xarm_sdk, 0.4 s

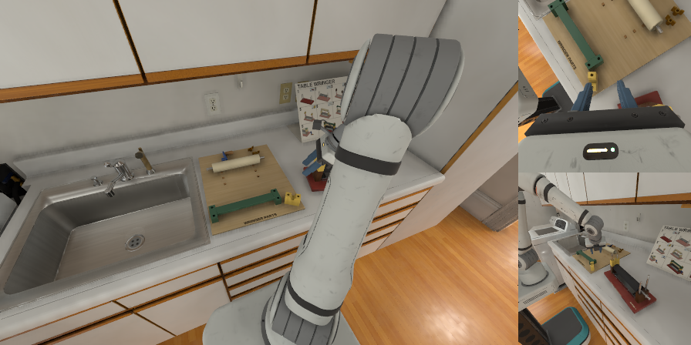R 428 -236 165, 28 46 -85, 85 -52 0, 44. Base. Camera -1 120 649, 67 -27 -69, -38 -93 0
arm.set_servo_cartesian([427.6, -236.1, 164.7, -180.0, -32.2, 58.7])
arm.set_gripper_position(341)
base.move(0.0, 0.0, 0.0)

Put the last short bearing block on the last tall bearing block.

arm.set_servo_cartesian([402.3, -195.6, 113.1, -179.5, -33.1, 54.7])
